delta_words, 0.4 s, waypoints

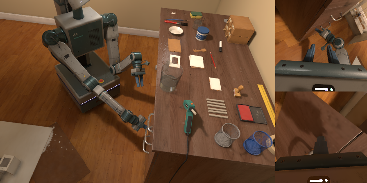R 164 1266 684, 78 62 -13, 56 -57 60, 0. L 88 1028 907, 19 64 -74, -65 -48 -59, 33. Camera 1583, 5 77 63, 100 -7 0

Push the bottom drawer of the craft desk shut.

R right 1 down 1 tipaway 0 open 1 L right 2 down 1 tipaway 1
